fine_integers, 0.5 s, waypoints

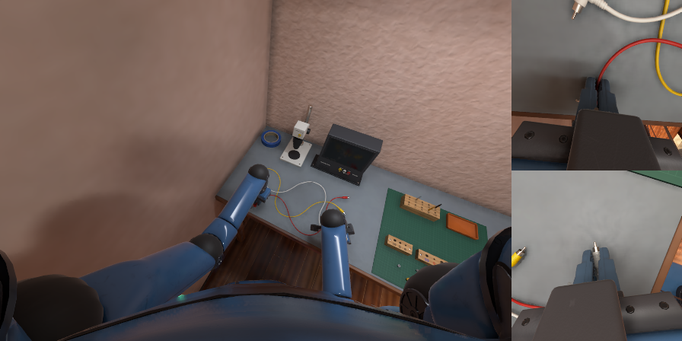R 329 -372 870, -1 -49 -87, -100 2 0, 10. L 503 -24 865, 0 0 -100, -58 -81 0, 7. Base. Camera 102 -2 1703, 56 -2 -83, -3 -100 0
32852,-37204,87026,19135,-19435,5048,996,50318,-2385,86463,-29892,9632,14,671,0,0,0

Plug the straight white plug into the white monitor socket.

37964,-38789,93068,22553,-16685,5452,8,50145,-7090,92015,-31316,7871,647,0,2,-1,2
